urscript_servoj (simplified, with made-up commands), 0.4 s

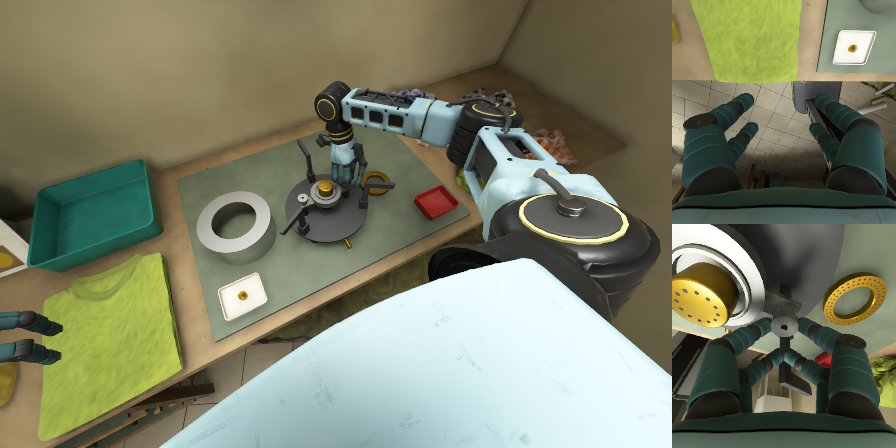R joints 64 50 -74 79 78 -100 97, 467 -334 131, -29 -8 -95, 34 -94 -2, 21, tips 19 -18 131, 19 19 131, -19 5 126, -19 -6 126. L joints 98 84 -84 132 -79 98 -47, 346 294 313, 0 -3 -100, -11 -99 3, 62, tips 19 39 131, 19 -39 131, -19 -39 131, -19 39 131. Torso joints 780. Base. Head -34 59. Camera 110 -37 664, 43 -29 -86, -56 -83 0
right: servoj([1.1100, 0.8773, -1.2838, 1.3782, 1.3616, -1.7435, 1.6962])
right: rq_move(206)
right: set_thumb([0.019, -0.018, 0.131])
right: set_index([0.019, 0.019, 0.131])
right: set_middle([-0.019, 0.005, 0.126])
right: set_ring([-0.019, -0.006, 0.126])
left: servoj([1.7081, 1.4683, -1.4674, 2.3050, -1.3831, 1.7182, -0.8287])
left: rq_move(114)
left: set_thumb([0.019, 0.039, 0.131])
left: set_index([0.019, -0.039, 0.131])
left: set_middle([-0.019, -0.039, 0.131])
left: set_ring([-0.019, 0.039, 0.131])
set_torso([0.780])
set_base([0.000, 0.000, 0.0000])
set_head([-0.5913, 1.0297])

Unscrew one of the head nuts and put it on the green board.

right: servoj([1.1763, 0.9475, -1.4199, 1.5638, 1.1985, -1.6183, 0.7409])
right: rq_move(240)
right: set_thumb([0.018, -0.006, 0.126])
right: set_index([0.019, 0.001, 0.124])
right: set_middle([-0.019, 0.002, 0.125])
right: set_ring([-0.019, -0.003, 0.125])
left: servoj([1.7067, 1.4680, -1.4686, 2.3041, -1.3848, 1.7165, -0.8295])
left: rq_move(113)
left: set_index([0.019, -0.038, 0.131])
left: set_middle([-0.019, -0.038, 0.131])
set_base([0.000, 0.000, 0.0003])
